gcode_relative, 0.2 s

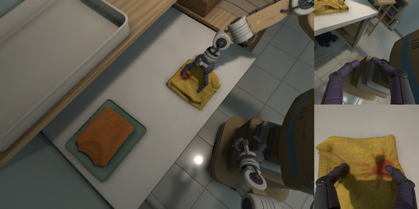R 568 -92 19, 30 46 -84, 85 -52 2, 94, tips 0 -56 147, 0 55 147. L 277 100 50, -6 -76 -64, -83 -32 46, 34, tips 0 26 146, 0 -25 147. Base. Camera 523 339 826, 18 -31 -93, -93 -36 -6

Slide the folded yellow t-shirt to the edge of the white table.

T1 G91 G1 X-0.8 Y-1.8 Z0.2 A-0.9 B0.4 C-4.9 S92.3
T1 M100 (thumb) 0.0 1.1 0.2
T2 G91 G1 X0.0 Y0.0 Z0.0 A0.0 B0.0 C0.0 S33.7
